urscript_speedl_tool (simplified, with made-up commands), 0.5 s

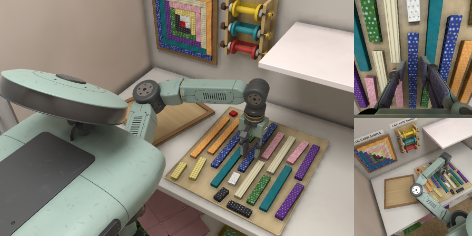R 205 889 897, 0 100 0, -82 -1 58, 33. Base. Camera 939, -4 63 78, 100 6 0

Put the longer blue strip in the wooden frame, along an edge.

speedl(in_tool([0.000, 0.002, 0.029, 0.00, 0.00, 0.00]), a=5)
rq_move(185)
set_base([0.000, 0.000, 0.000])
